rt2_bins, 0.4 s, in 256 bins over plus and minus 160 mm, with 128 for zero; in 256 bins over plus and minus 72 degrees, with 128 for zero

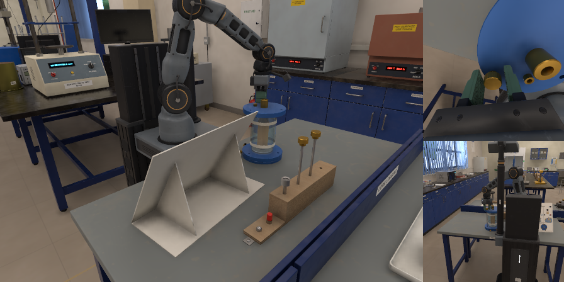R 209 338 1055, 0 0 -100, 51 -86 0, 36. Base. Camera 875 -553 1334, -68 62 -39, 68 73 -3

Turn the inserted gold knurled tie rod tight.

0 128 128 128 128 128 207 156 128 128 128
